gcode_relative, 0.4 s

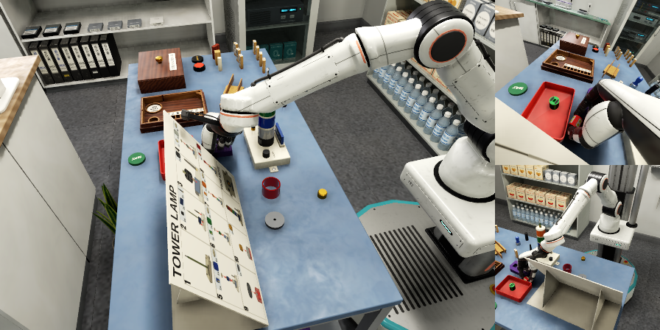R 769 -266 27, 35 2 -94, -16 -98 -8, 12, tips 21 43 177, 22 91 178, 9 61 102, -14 57 91, -30 56 82. Base. Camera 806 457 710, -16 -68 -71, -97 25 -2

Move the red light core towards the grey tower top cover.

G91 G1 X-6.1 Y1.8 Z28.9 A0.5 B0.0 C1.5 S0.0
M100 (index) -0.1 -1.8 0.8
M100 (middle) -0.2 0.8 -5.6
M100 (ring) 0.2 0.9 -5.5
M100 (little) 0.5 1.9 -4.4
